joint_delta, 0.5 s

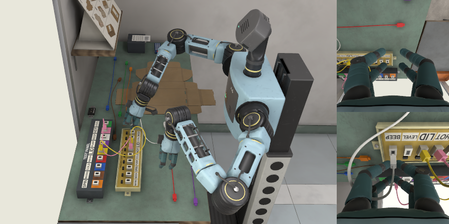R joints 92 33 -106 103 64 -67 -13, 538 -92 79, 42 3 -91, -1 100 3, 5, tips 19 -9 130, 19 11 131, -19 5 128, -19 -4 128. L joints 59 66 -47 135 83 -105 -28, 377 230 184, 15 0 -99, 1 100 0, 28, tips 18 22 131, 19 -22 131, -19 -21 131, -19 22 131. Torso joints 686. Base. Camera 427 1132 1173, -4 -77 -64, -100 3 4

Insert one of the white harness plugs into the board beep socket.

R480498491491479518505495t500529480i500457463m500465470r500535469 L500499499499500500500501t500501500i500500500m500500500r500500500 B500500500
